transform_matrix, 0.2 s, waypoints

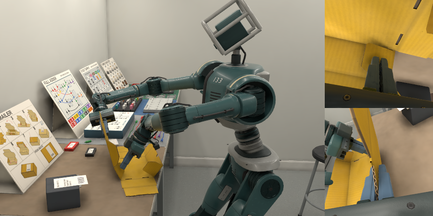R 565 -123 146, -14 85 -50, 98 3 -22, 2. L 499 32 53, 53 -3 -85, -2 100 -4, 2. Base. Camera 554 1407 656, -15 -96 -25, -99 16 0
right matrix: 0.170 0.976 -0.139 0.565 0.518 0.031 0.855 -0.123 0.839 -0.217 -0.500 0.146; gripper: 0.002
left matrix: -0.849 -0.022 0.528 0.499 -0.042 0.999 -0.027 0.032 -0.527 -0.045 -0.849 0.053; gripper: 0.002
base: 0.000 0.000 0.000

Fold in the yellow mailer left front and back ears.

right matrix: 0.168 0.977 -0.134 0.565 0.525 0.026 0.851 -0.117 0.834 -0.214 -0.508 0.145; gripper: 0.000
left matrix: -0.858 -0.022 0.513 0.508 -0.014 1.000 0.019 0.029 -0.513 0.009 -0.858 0.051; gripper: 0.006
